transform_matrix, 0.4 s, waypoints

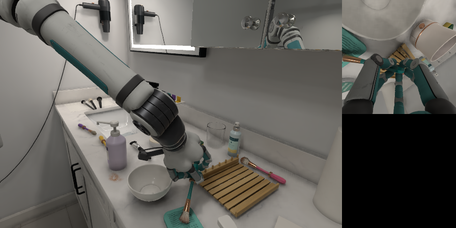R 270 -677 95, 54 -25 -80, 57 -58 57, 23, tips 0 -22 145, 14 -4 146, 11 16 144, -9 13 146, -21 -4 145. Base. Camera -173 -737 415, 90 27 -34, 29 -96 2
matrix: 0.614 0.574 0.543 0.270 0.771 -0.584 -0.255 -0.677 0.171 0.575 -0.800 0.095; gripper: 0.023; thumb: 0.000 -0.022 0.145; index: 0.014 -0.004 0.146; middle: 0.011 0.016 0.144; ring: -0.009 0.013 0.146; little: -0.021 -0.004 0.145
base: 0.000 0.000 0.000

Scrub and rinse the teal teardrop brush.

matrix: 0.613 0.571 0.546 0.255 0.771 -0.584 -0.254 -0.660 0.174 0.577 -0.798 0.095; gripper: 0.008; thumb: -0.001 -0.009 0.138; index: -0.006 0.005 0.132; middle: 0.003 0.006 0.137; ring: 0.006 -0.002 0.134; little: 0.000 -0.013 0.135
